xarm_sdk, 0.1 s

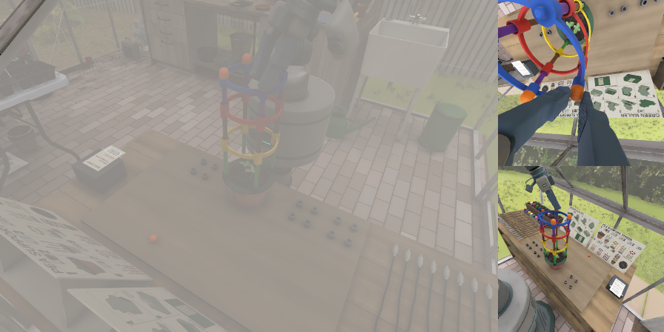R 445 220 1271, 48 -13 -87, 30 95 2, 19. Base. Camera 885 570 1533, -57 -49 -66, -68 73 4
arm.set_servo_cartesian([445.3, 220.0, 1270.8, 179.0, 29.8, 162.2])
arm.set_gripper_position(179)
base.move(0.0, 0.0, 0.0)

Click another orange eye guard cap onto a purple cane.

arm.set_servo_cartesian([444.6, 219.8, 1272.4, 179.1, 29.9, 162.2])
arm.set_gripper_position(0)
base.move(0.1, 0.3, 0.0)
